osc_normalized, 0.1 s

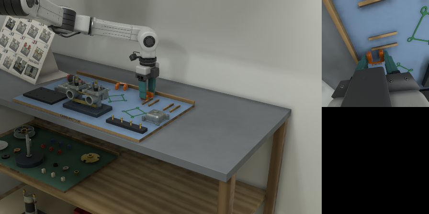R 841 -144 35, 0 0 -100, -100 6 0, 48. Base. Camera -581 -1080 705, 78 48 -39, 53 -85 2

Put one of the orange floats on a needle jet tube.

[-0.003, 0.004, 0.041, 0.000, 0.000, 0.000, 0.04, 0.000, 0.000, 0.000]
